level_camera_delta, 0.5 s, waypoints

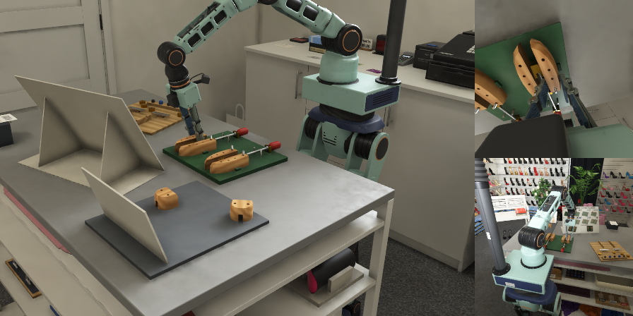R -130 583 1523, 21 95 21, -64 -2 77, 30. Base. Camera 638, 0 40 92, 100 -1 0

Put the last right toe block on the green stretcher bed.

R500500500500500500515 B500500500
